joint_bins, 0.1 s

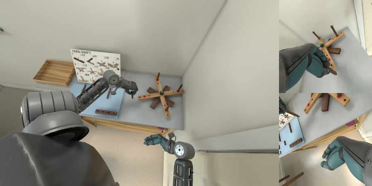R joints 14 14 -49 99 60 -88 54, 252 79 172, -87 36 -33, 46 37 -80, 10, tips 15 34 125, 21 59 125, 4 59 125, -12 60 122. L joints -34 17 31 126 50 -70 -36, 324 406 183, 1 2 -100, -93 36 0, 6, tips 15 -35 124, 24 -54 125, 6 -58 125, -10 -43 56. Torso joints 553. Base. Head 61 62. Camera 192 56 879, 23 41 -88, 87 -49 0

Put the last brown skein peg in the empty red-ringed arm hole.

128 128 128 128 128 128 128 27 128 128 128 128 128 128 128 128 128 128 128 128 142 133 119 122 122 125 136 0 128 128 128 128 128 128 128 128 128 128 128 128 128 128 128 128 128 128
